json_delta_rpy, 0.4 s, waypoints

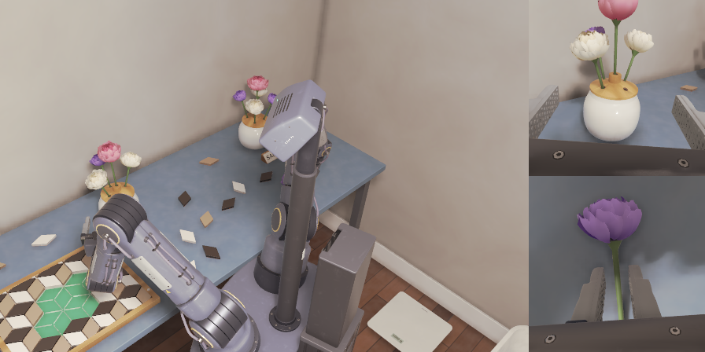R 220 -590 36, 27 -5 -96, -20 -98 0, 22. L 540 55 194, 61 -79 0, -79 -61 0, 110. Base. Camera -371 874 1322, 35 -70 -63, -87 -49 6

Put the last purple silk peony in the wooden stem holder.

{"right": {"position": {"x": 5.5, "y": -1.5, "z": -14.0}, "rotation": {"roll": -0.1, "pitch": 0.3, "yaw": -0.1}}, "left": {"position": {"x": -0.2, "y": 0.3, "z": -0.5}, "rotation": {"roll": 0.1, "pitch": 0.0, "yaw": 0.3}}}
